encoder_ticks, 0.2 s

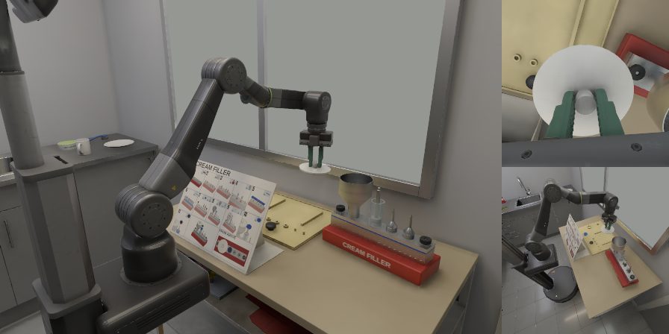R joints 2 48 52 0 81 -27, 690 -88 271, 0 0 -100, 42 -91 0, 22. Torso joints 545. Base. Camera -298 -807 665, 65 70 -32, 73 -69 -2
2072,2588,2636,2048,2967,1740,22,545,0,0,2048

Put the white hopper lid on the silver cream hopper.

2123,2602,2568,2045,3022,1702,0,545,0,0,2048
